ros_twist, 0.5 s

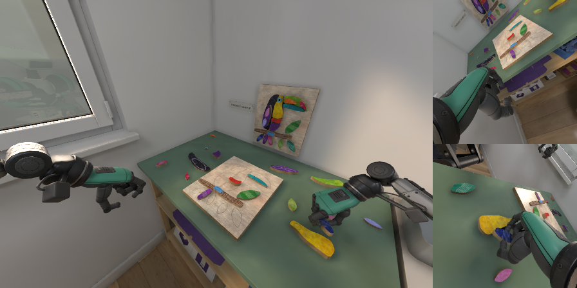R 458 -323 835, -1 0 -100, -5 100 0, 11, tips 17 28 107, 18 64 108, 7 45 65, -10 42 57, -22 41 52. L 437 270 945, -1 0 -100, -77 64 1, 17, tips 17 -25 106, 17 -69 108, 6 -43 74, -10 -40 66, -21 -39 60. Base. Camera 168 3 1288, 87 4 -48, 4 -100 -1

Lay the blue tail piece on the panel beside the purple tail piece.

right_twist: {linear: {x: 0.181, y: 0.208, z: 0.024}, angular: {x: 0.00, y: 0.00, z: -0.01}}
right_gripper: {position: 0.000}
right_thumb: {thumb_x: 0.000, thumb_y: 0.000, thumb_z: 0.000}
right_index: {index_x: 0.000, index_y: 0.000, index_z: 0.000}
right_middle: {middle_x: 0.000, middle_y: 0.000, middle_z: 0.000}
right_ring: {ring_x: 0.000, ring_y: 0.000, ring_z: 0.000}
right_little: {little_x: 0.000, little_y: 0.000, little_z: 0.000}
left_twist: {linear: {x: 0.000, y: 0.000, z: 0.000}, angular: {x: 0.00, y: 0.00, z: 0.00}}
left_gripper: {position: 0.017}
left_thumb: {thumb_x: 0.000, thumb_y: 0.000, thumb_z: 0.000}
left_index: {index_x: 0.000, index_y: 0.000, index_z: 0.000}
left_middle: {middle_x: 0.000, middle_y: 0.000, middle_z: 0.000}
left_ring: {ring_x: 0.000, ring_y: 0.000, ring_z: 0.000}
left_little: {little_x: 0.000, little_y: 0.000, little_z: 0.000}
cmd_vel: {linear: {x: 0.000, y: 0.000}, angular: {z: 0.000}}
